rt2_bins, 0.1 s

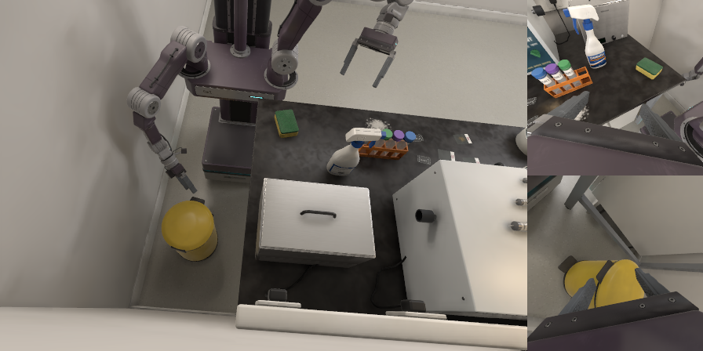R 455 -186 437, 47 53 -71, 45 55 71, 85. L 231 434 1035, 67 -30 -68, -57 -79 -22, 110. Camera 968 102 1716, -44 4 -90, -7 99 8

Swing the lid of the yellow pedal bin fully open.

0 128 128 121 128 128 128 58 128 128 122 128 128 128 0
